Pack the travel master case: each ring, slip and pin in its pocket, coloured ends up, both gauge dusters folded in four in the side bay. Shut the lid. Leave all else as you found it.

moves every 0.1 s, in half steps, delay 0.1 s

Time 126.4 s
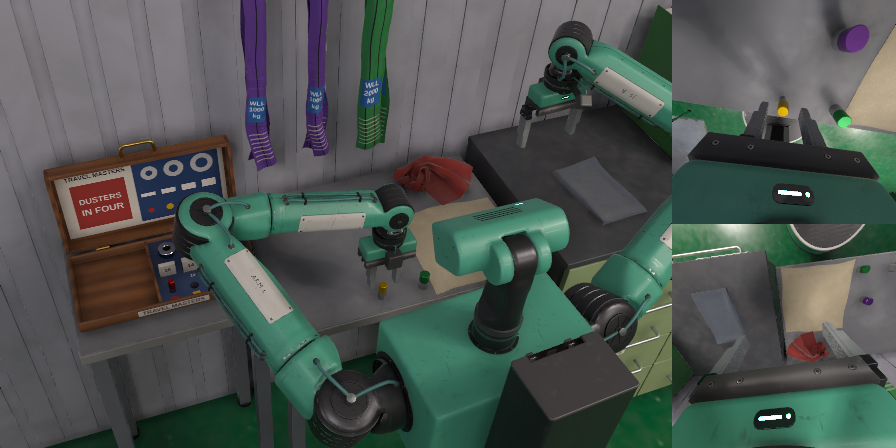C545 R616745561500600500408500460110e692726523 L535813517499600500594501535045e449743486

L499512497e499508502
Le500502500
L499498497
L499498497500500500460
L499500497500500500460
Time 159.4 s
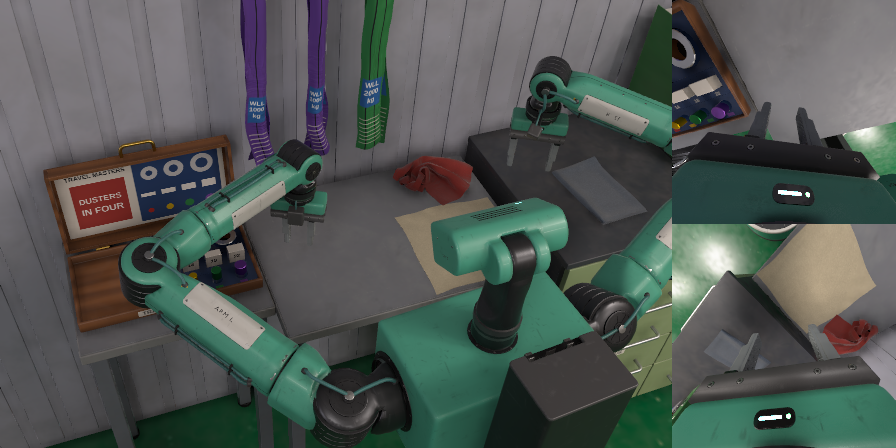C545 R612767564500600500403500523064e694731525 L491799535500600500599500484038e428749465

R495532502502530501495 L568496514501532498500
R495534502502530501500 L568496514500530500500e541494550
R495534502500530500497 L568496514500530500500e544492549
R497534501500530500500e497512512 L568498514501530498500e543496544
R497532501500528500497e500522513 L567500513501530498500
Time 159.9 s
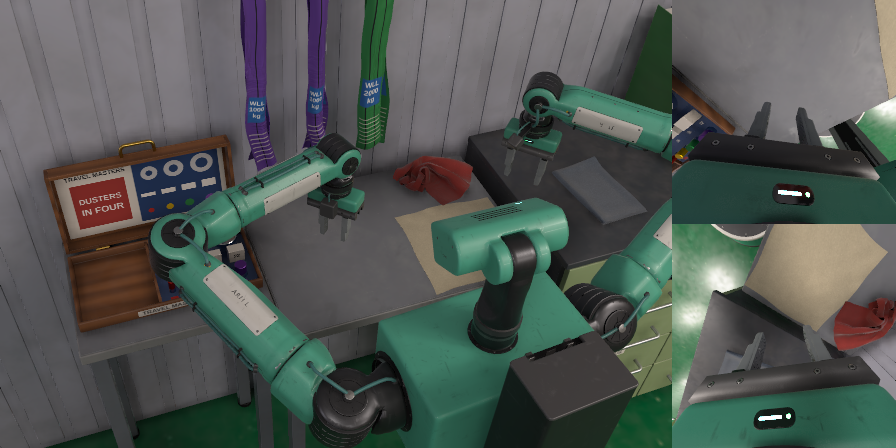C545 R611777566500600500413500550056e694732526 L510798540500600500590500456038e439748478

R496532500500528500500 L568502514502530501500
R496532500500530500497 L570506515502532501500
R496532498502530501500e498516510 L569508512501532498500
R496534498501530498497e500526515 L569508512501530498500
R497534501501530498500e499520513 L571508513501530498500
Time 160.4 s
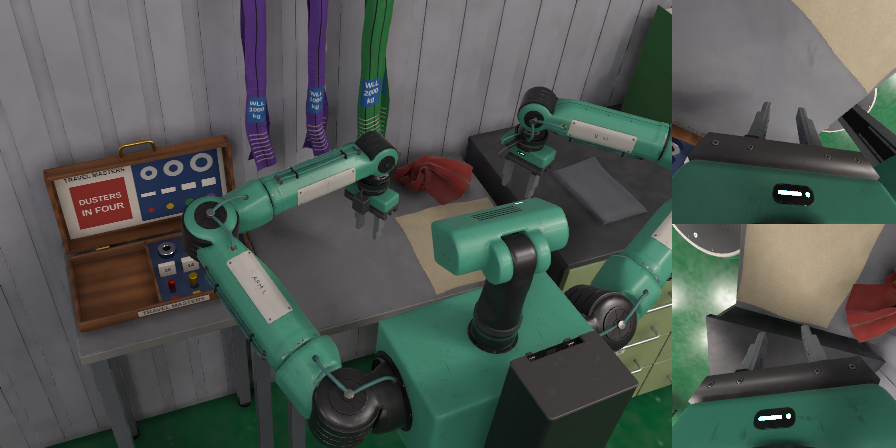C545 R610787567500600500430500571047e694737528 L529800545500600500573500432038e451748490

R497534501500530500500 L571510513500530500500
R496532500502530501500 L569510512500530500500
R496532498500528500495 L569508512501532498500
R498532499500528500500e499518511 L569508512501532498500e561508530
R497538501500528500500e499526511 L569512512501530498500e563504531
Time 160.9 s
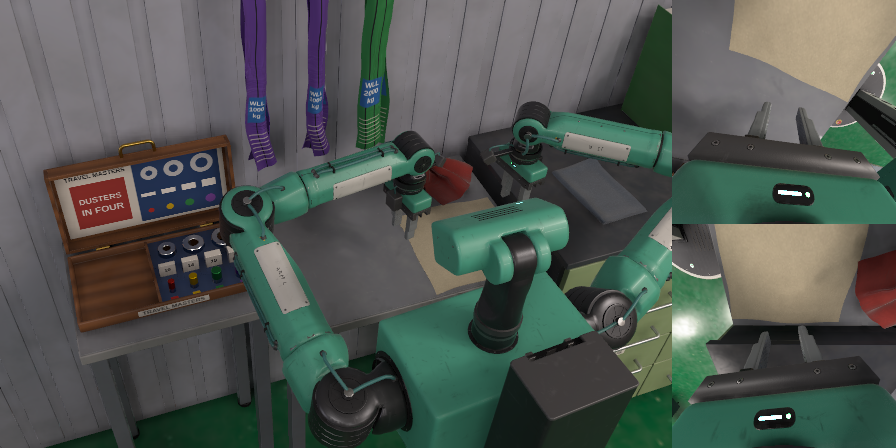C545 R609796567500600500453501588042e694741530 L548803549500600500550499414038e466751501

R498554499502526501500 L567524511502528501500e560514528
R496570498502520501500e500534513 L557540511502524501500
R496574498500510500500e501542516 L533556504501516498500
R499570497500502500497 L511566501
R497550497500500500497 L501552498
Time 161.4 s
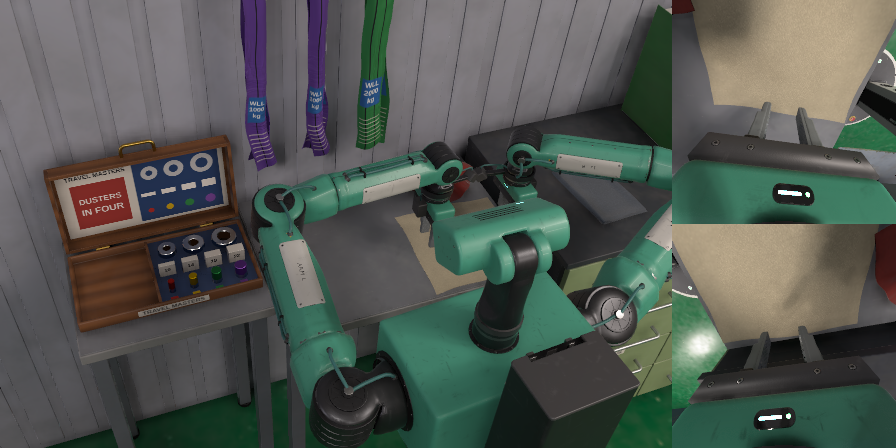C545 R609814568500600500469500595041e694749533 L562813552500600500531500405038e480756508

R500528496 L500530496
R502510496 L500512496
R501502498
hold
hold
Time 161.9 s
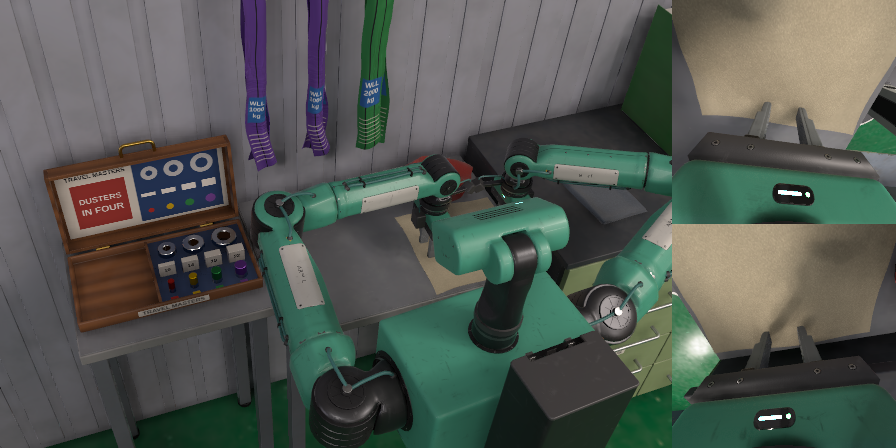C545 R609820568500600500469500595039e695752534 L562820552500600500531500405038e480761508

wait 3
L496498498
hold
L499498497
hold
R499498497
R499502497 L499500497
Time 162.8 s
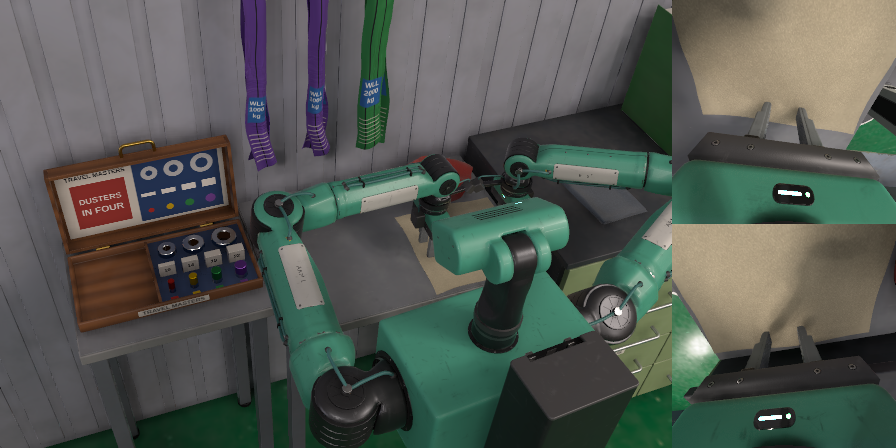C545 R609820568500600500469500595039e695752534 L562820552501600500532500405038e480760508

R499508497 L499506497
R499510497 L499512497
R499510497 L499512497
R499508497 L499508497
R499506497
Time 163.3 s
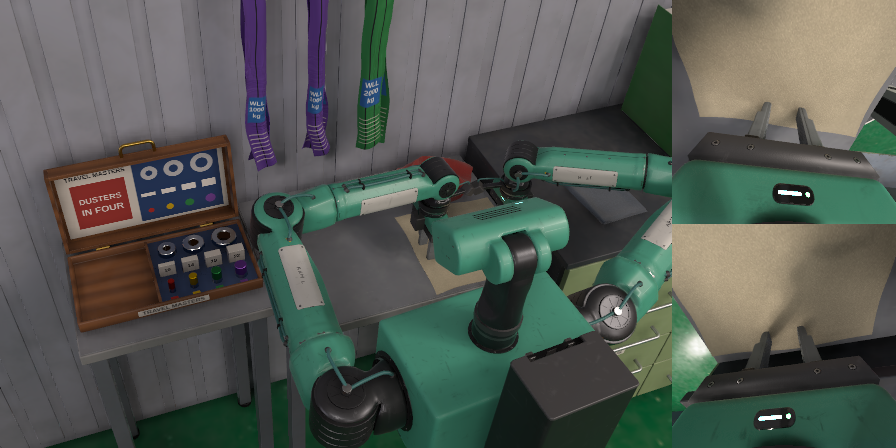C545 R609821568500600500469500595039e694753535 L562821552501600500532500405038e480762508

R499504497
R499502497
L499504497
L499502497
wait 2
R499500497500500500490 L499502497500500500490
R499500497500500500490 L499502497500500500490
R499502497500500500490 L499502497500500500490
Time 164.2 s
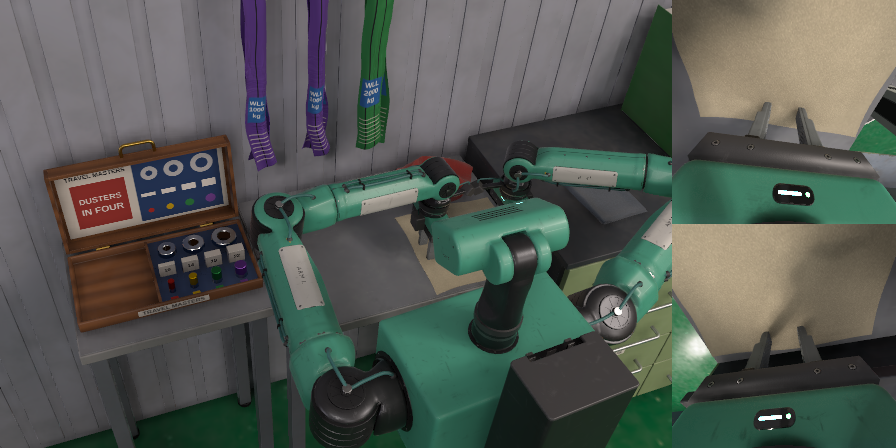C545 R609821568500600500469500595031e694753535 L562822552500600500532500405028e480762508

R499502497500500500490 L499502497500500500490
R501500498500500500490 L498502499500500500491
R501502498500500500490 L498502499498500499491
R501502498500500500494 L499502497498500499495
L499502497500500500500
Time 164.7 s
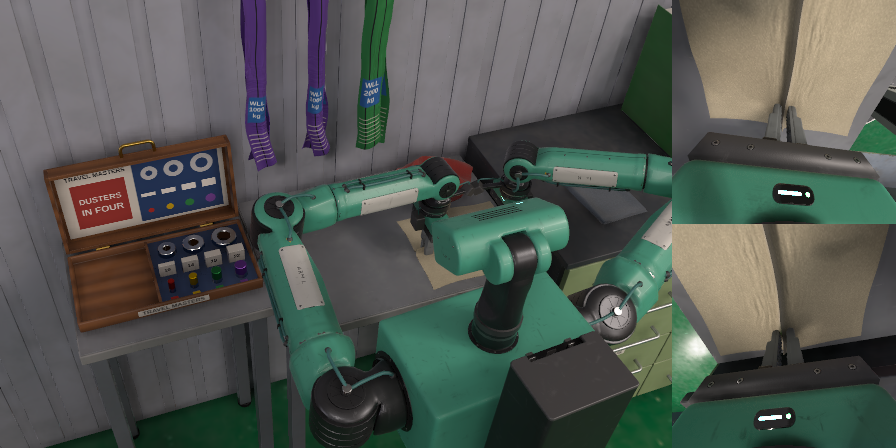C545 R609821568500600500469500595008e694753535 L562821552500600500531500405008e480762508

hold
L499504497
hold
L499502497
hold
hold
hold
hold
R499500497
hold
R499502497
hold
hold
hold
L499504497
hold
L499502497
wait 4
R499500497
hold
hold
R501502498
hold
L499504497
hold
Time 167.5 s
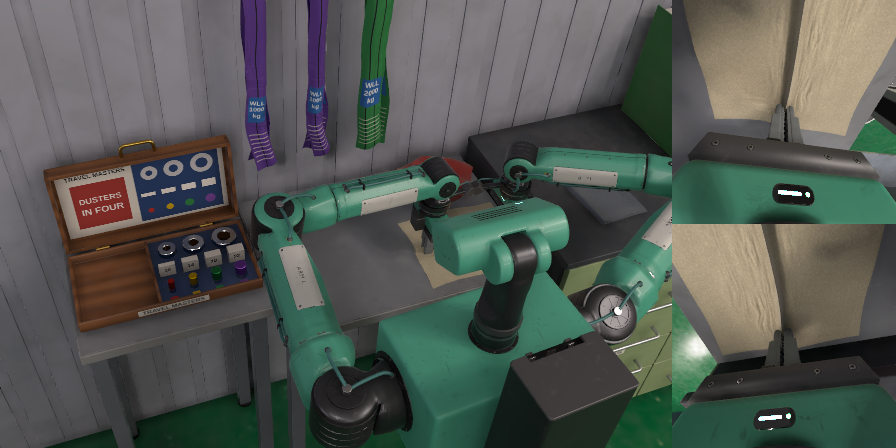C545 R609821568500600500469500595002e695753535 L562822552500600500531500405002e480762508

L499502497
hold
hold
hold
hold
L499504497
R499500497
L499502497
R499502497
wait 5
L499504497
hold
L499502497
hold
hold
R501494498 L499496497
R501486498 L499488497
R499470497 L499470497
R499454497 L499454497
R499444497 L499446497
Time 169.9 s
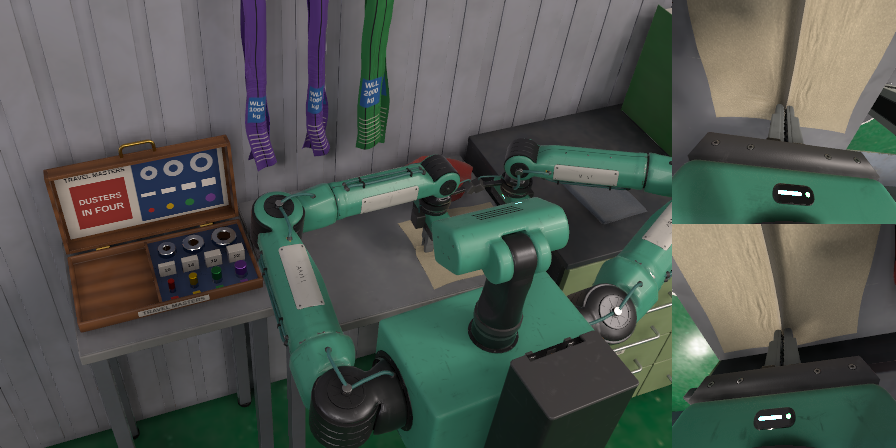C545 R609819568500600500469500595002e695752534 L562819552500600500531500405002e480760508

R499442497 L499444497
R498442499 L498442499
R498442499e495478497 L498442499e506468496
R497442497 L497442497e507464494
R496442494 L496442494e503472495
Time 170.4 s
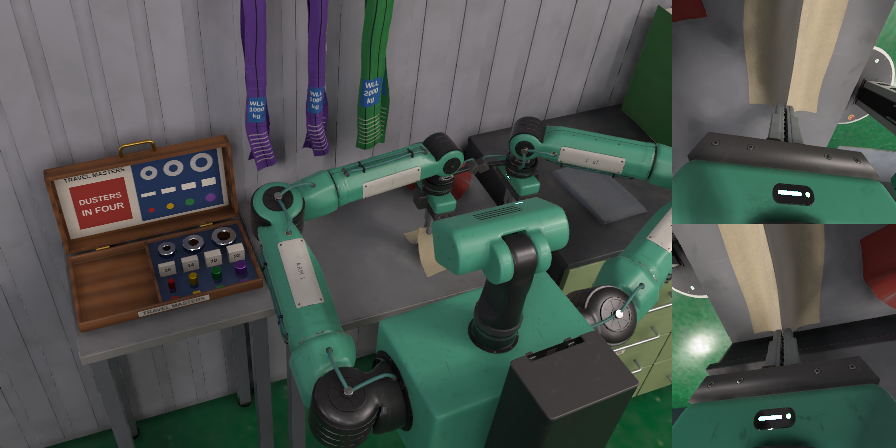C545 R609804568500600500469500595002e695748533 L562804552500600500531500405002e480753507

R488446488 L488446488e493478492
R478452481 L479452479e482476487
R470466470 L467466471e470482484
R461478464 L460478464
R459490461 L459490461
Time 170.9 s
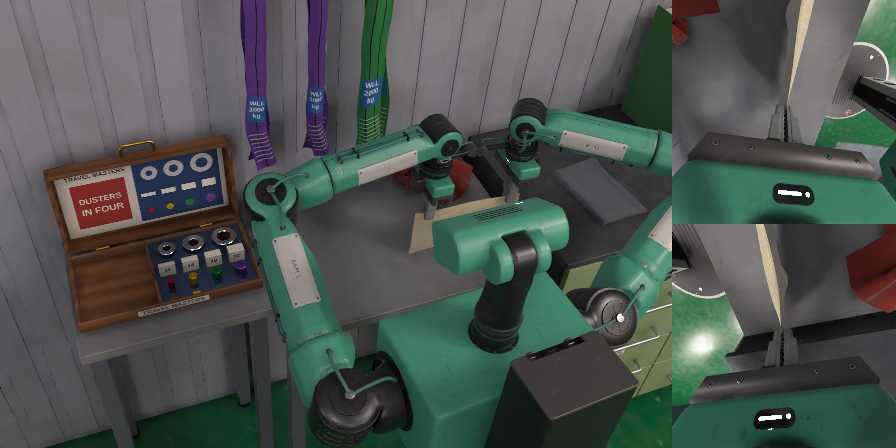C545 R605791564500600500469500595002e692742533 L558791548500600500532500405002e476746504

R458498458 L457496460
R459498461 L457500460
R459498461e466474515 L457500460
R458498458 L457498460
R458498458 L455498459
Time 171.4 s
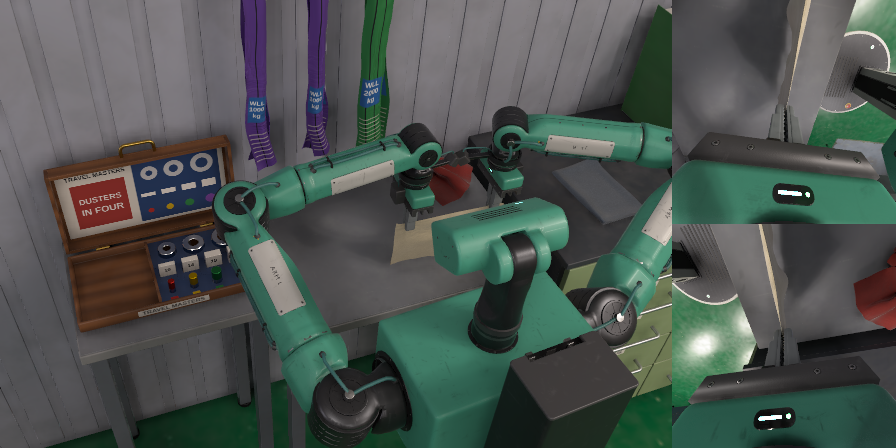C545 R593790554500600500469500595002e685737537 L546790538500600500531500405002e463746498

R457500460 L457498460
R457498460 L457498460
R459498459 L457498460e458500467
R459498461e455472512 L457498460e459498465
R460498462 L459498461
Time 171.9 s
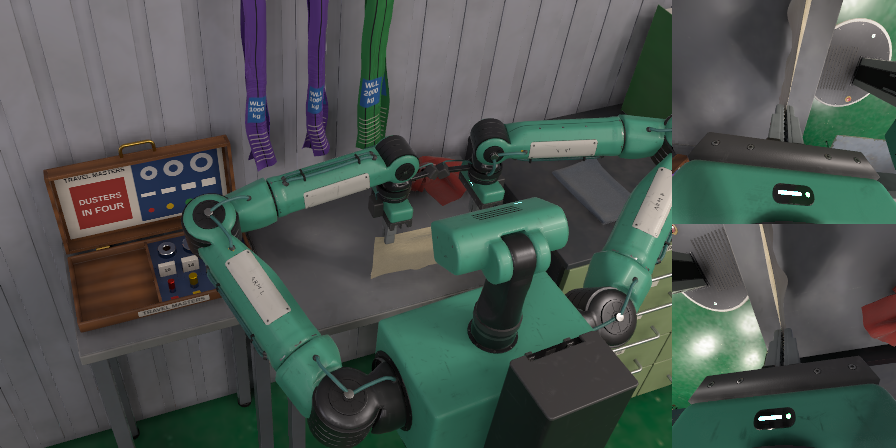C545 R582790544500600500469500595002e675731541 L535790528501600500531500405002e451747490

R465498466 L463498465
R474500475 L474500475
R484498486 L483498483
R494498493
hold
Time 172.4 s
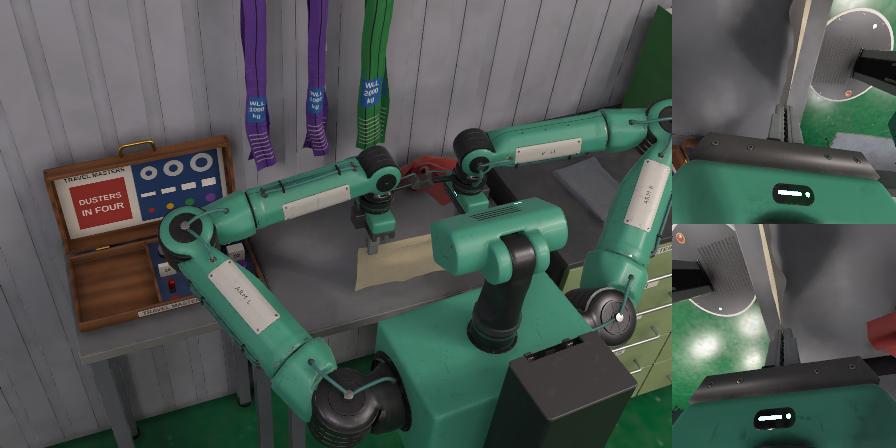C545 R574790536499600500469500595002e666726543 L527790520501600500531500405002e443747483

hold
hold
hold
R501498498501500498500
hold
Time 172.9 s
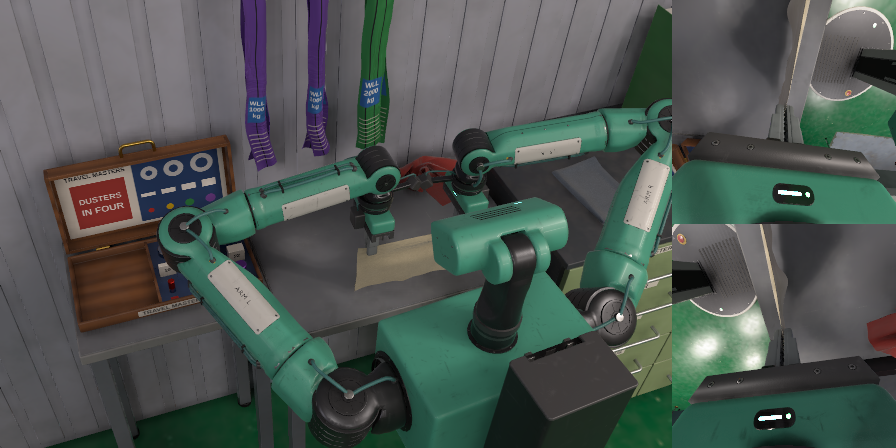C545 R574790536499600500469500595002e666725543 L527790520500600500531500405002e443747482

hold
hold
hold
hold
hold
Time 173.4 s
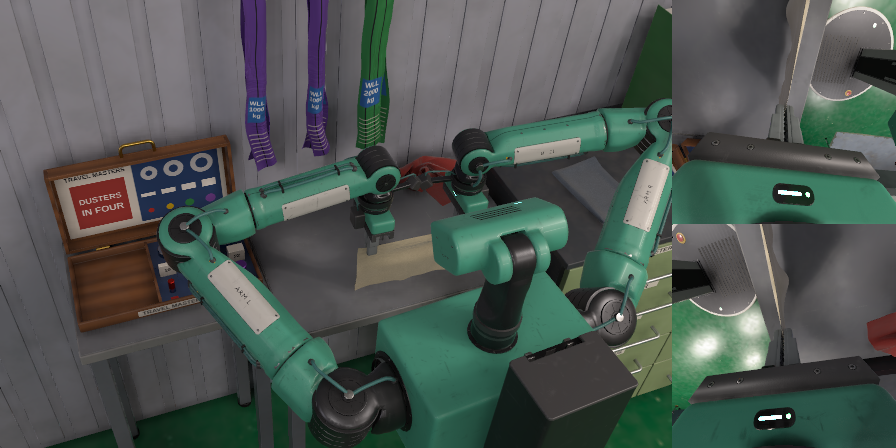C545 R574790536500600500469500595002e666725543 L527790520500600500531500405002e443747482

hold
hold
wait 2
R496498500500496500500 L495500496500496500500
R491498505500492500500 L494500493499492502500
R482498511500486500500 L490498489499486502500
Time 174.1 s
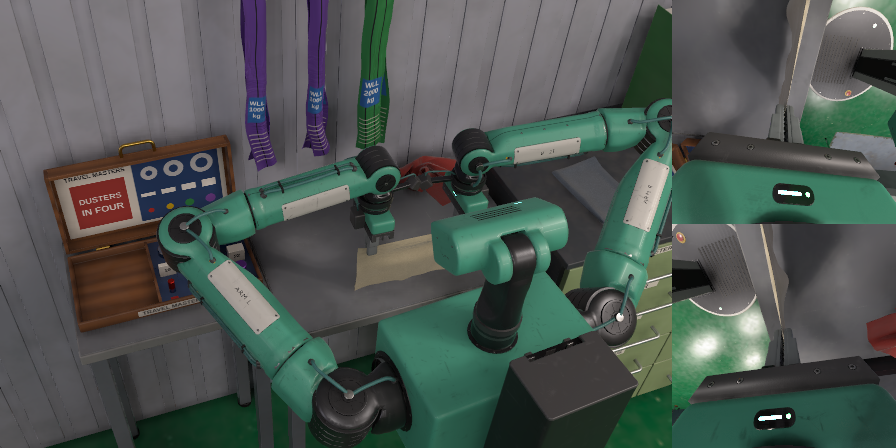C545 R573790536500600500468500595002e665725543 L527790520500600500532500405002e443747482

R474498519500480500500 L487496485500480500500
R466498522500476500500 L483496483500476500500
R463498523500474500500e460500515 L484498482502474501500
R462498524500472500500e458498514 L486498483502472501500
R460498524500472500500 L486498483500472500500
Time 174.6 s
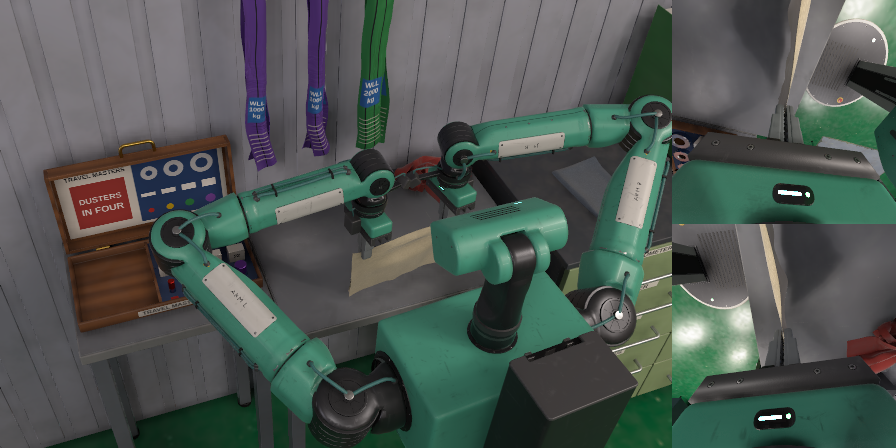C545 R566790542500600500451500587002e658726547 L523790517500600500550500413002e440746479

R459498523502472501500 L488498483498472499500
R459500521502472501500 L489498486500472500500
R459498521500472500500 L491496487500474500500
R458496520500472500500 L491496485500474500500e492486483
R456498519502472501500 L491498487500472500500e491488482
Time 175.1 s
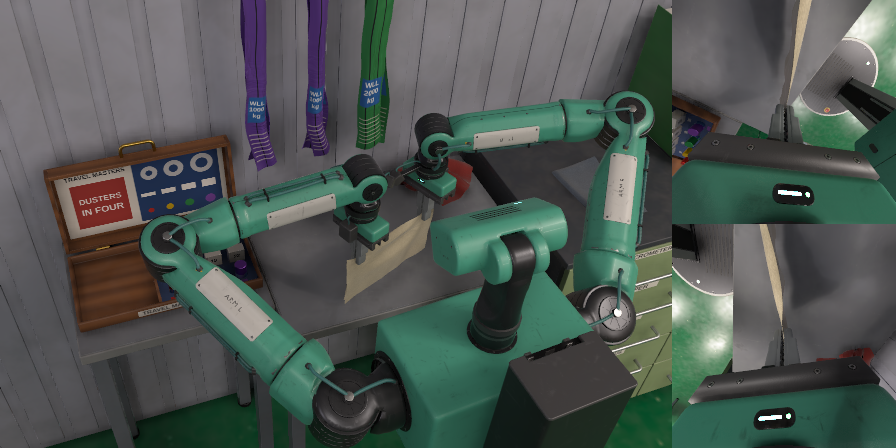C545 R555789548500600500429500571002e647727551 L520790513500600500570500429002e437745474

R457498517502474501500 L492498488500472500500
R455498517500474500500 L493498490500472500500
R455498517500472500500 L495498491499472502500
R453498516500472500500 L495498491499472502500
R454496514502472501500e451504506 L497496492500474500500
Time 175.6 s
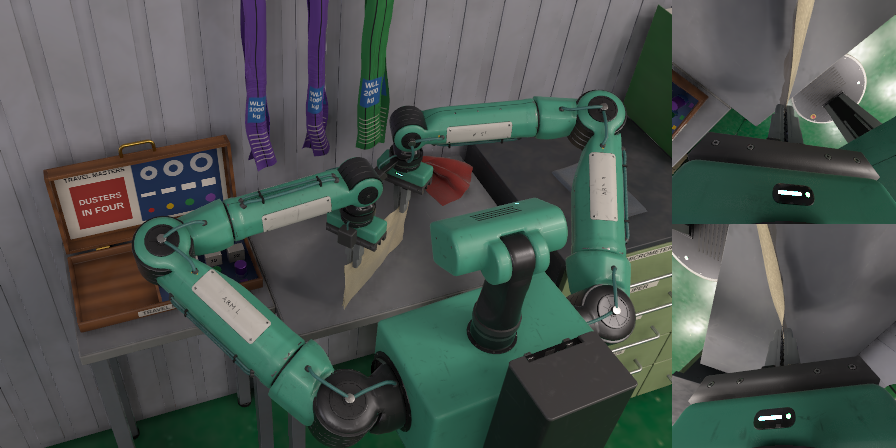C545 R543789553501600500414501550002e635729554 L518789511500600500586500450002e435742471

R452498513501472503500e452504504 L496496494500474500500
R453498511499472502500 L496498494500472500500
R453498511500474500500 L497498497500472500500
R451498510502474501500 L496498498502472501500
R450498508502472501500 L498498499502472501500
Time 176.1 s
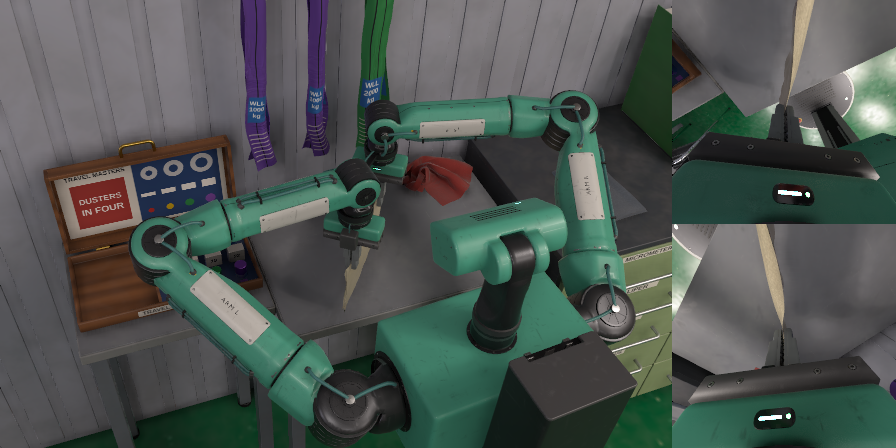C545 R530789557500600500404500527002e622731555 L517789509500600499596500473002e434740469

R453496507500472500500 L500498500500472500500
R453498507500472500500 L499498502500474500500
R451498506500472500500 L499498502500474500500
R450498503501472503500 L498496504500472500500
R451498501501472503500 L498496504500472500500e503490497
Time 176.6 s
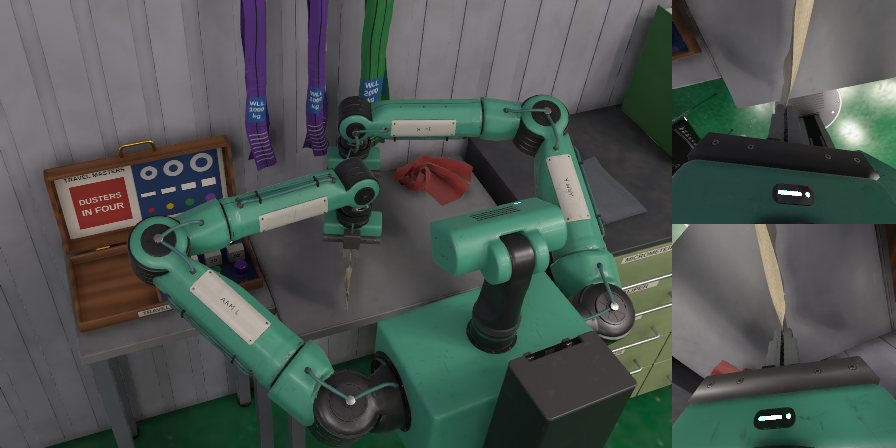C545 R516789559501600500400501501002e608734555 L516789510500600500600500499002e434738467

R453496500500474500500 L499498506500472500500
R453496500500474500500 L498498508500472500500
R454498499502474501500 L498498508500474500500
R461498498502476501500 L501498507502478501500
R472496498500484500500 L502498505502484501500
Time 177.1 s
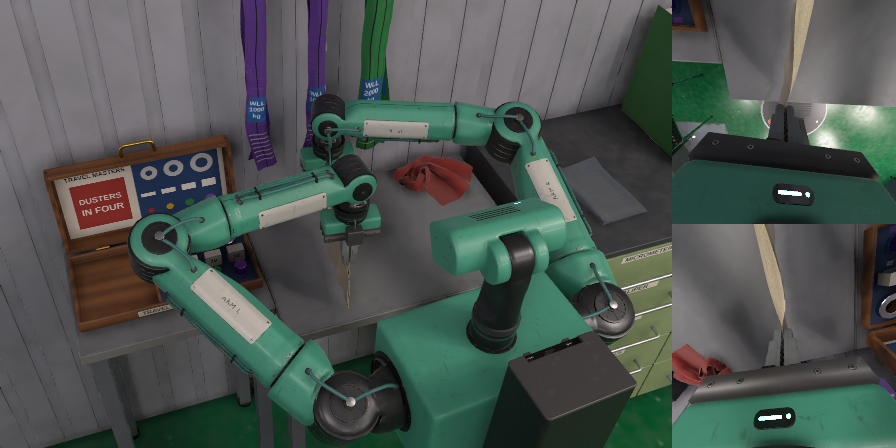C545 R503789560500600500403500475002e595737552 L515789512500600500597500525002e435736467

R485498500500490500500 L501498503500490500500
R494498499
hold
R503498499
hold
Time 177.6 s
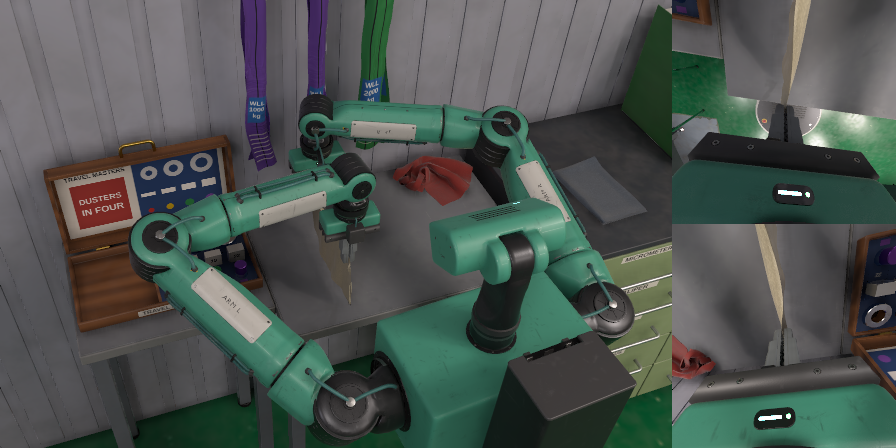C545 R498788560501600500406501467002e590738551 L515789513500600500594500533002e435736467

L503498499
hold
R504498500 L504498500
R506498501
hold
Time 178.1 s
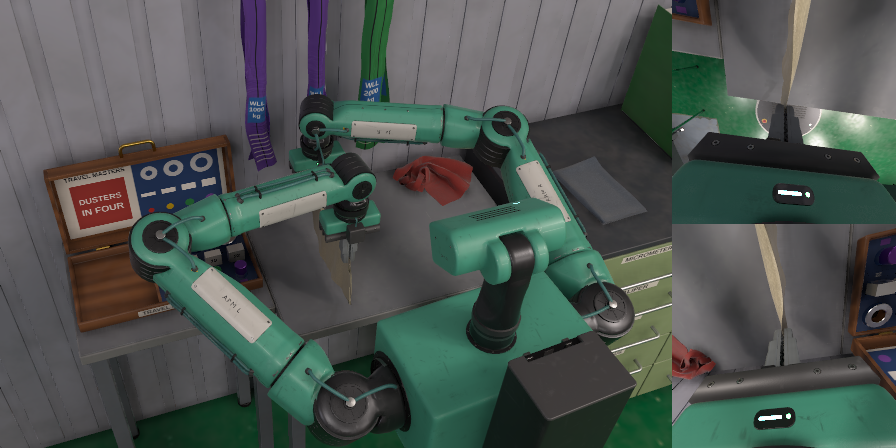C545 R498789560500600500406500467002e591738551 L515789513500600500595500533002e435736467

hold
hold
hold
hold
hold
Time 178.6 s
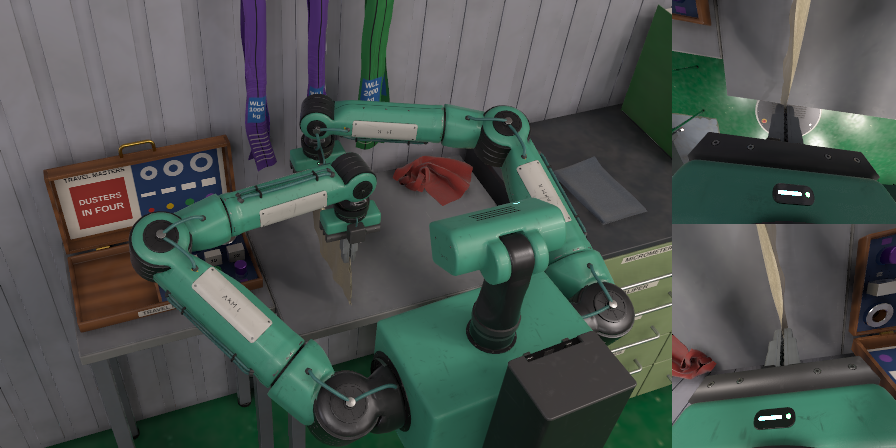C545 R499788560500600500406500467002e591738551 L515789513500600500595500533002e435736467

R505502498 L507502499
R509508500e506498501 L511508501
R516516503e513504506 L516516503
R520520505499500502500 L520520505499498502500
R523524506497500505500 L523524506498500504500
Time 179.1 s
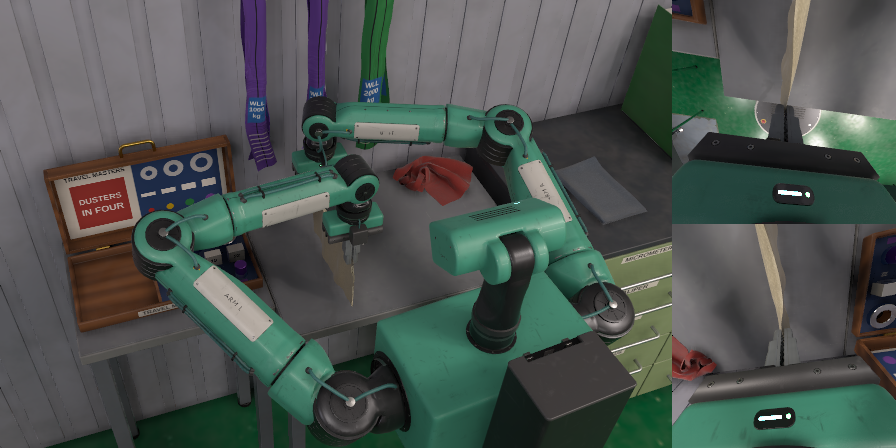C545 R500791560500600500406501467002e593738552 L517791514500600500595500533002e436736469

R525528507498500508500 L525528507499500506500
R527528508498500508500 L525528507498500510500
R526526505496500509500 L525526507498500510500e538494537
R525526507495500511500 L527526508498500510500
R527526508498500510500 L527526508498500510500
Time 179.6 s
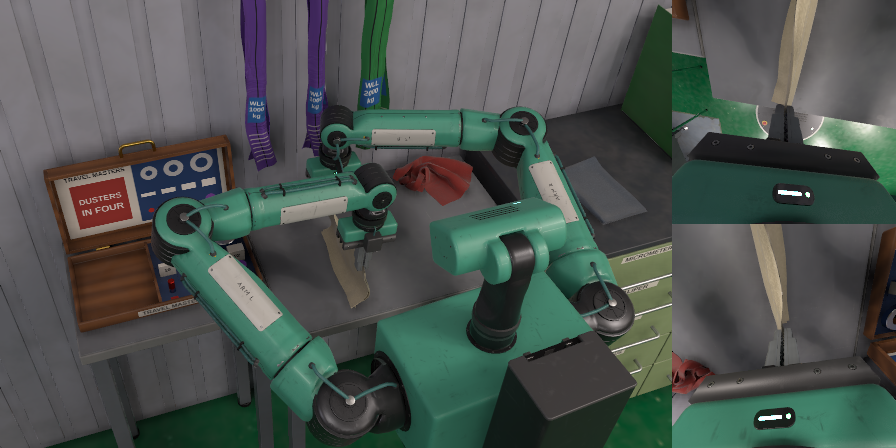C545 R506798563494600498406494467002e602743557 L523798516494600498594507533002e443736478

R527524508498500510500 L528526506498500510500
R526524505496500509500 L528524506498500510500
R528524506496500509500 L527524508496500509500
R527524508498500510500 L525524507497500507500
R527524508498500510500 L525526507498500508500
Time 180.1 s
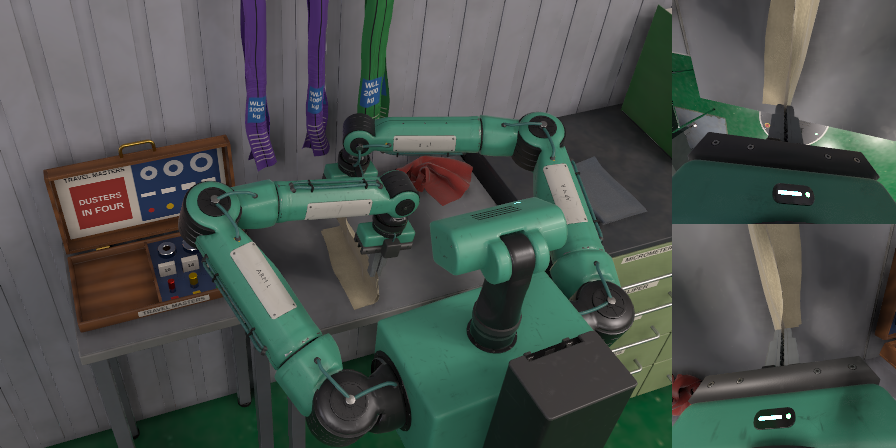C545 R513805565485599495407484468002e614749561 L530806519485599494593516533002e454736488

R526524505496500509500 L525526507498500510500
R526524505496500509500 L528524506498500510500
R525526507497500507500 L528524506498500510500
R527524508498500508500 L528524506498500510500
R528524506498500510500e539520502 L525524507498500508500
